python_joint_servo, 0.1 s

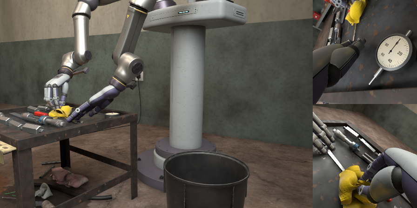R joints 25 97 74 -44 -31 -9, 564 -230 36, 9 16 -98, 90 41 14, 0, tips 18 45 136, 23 62 140, 6 60 139, -12 52 132. L joints -6 112 60 3 -22 -64, 521 18 -10, 19 21 -96, -57 82 7, 36, tips 61 -114 82, 34 -162 101, 5 -173 107, -22 -160 106. Camera 1004 777 211, -70 -70 -15, -70 71 0
right.servo_j([0.435, 1.690, 1.284, -0.762, -0.540, -0.158])
right.gripper.move(0.000)
right.move_thumb(0.018, 0.045, 0.136)
right.move_index(0.023, 0.062, 0.140)
right.move_middle(0.006, 0.060, 0.139)
right.move_ring(-0.012, 0.052, 0.132)
left.servo_j([-0.102, 1.960, 1.043, 0.057, -0.376, -1.114])
left.gripper.move(0.036)
left.move_thumb(0.061, -0.114, 0.082)
left.move_index(0.034, -0.162, 0.101)
left.move_middle(0.005, -0.173, 0.107)
left.move_ring(-0.022, -0.160, 0.106)

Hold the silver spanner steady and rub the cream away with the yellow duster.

right.servo_j([0.436, 1.690, 1.283, -0.762, -0.539, -0.157])
right.gripper.move(0.001)
right.move_thumb(0.019, 0.061, 0.130)
right.move_index(0.022, 0.048, 0.133)
right.move_middle(0.005, 0.052, 0.135)
left.servo_j([-0.074, 1.950, 1.037, 0.072, -0.353, -1.150])
left.gripper.move(0.021)
left.move_thumb(0.062, -0.114, 0.082)
left.move_index(0.033, -0.157, 0.108)
left.move_middle(0.005, -0.168, 0.112)
left.move_ring(-0.023, -0.160, 0.106)
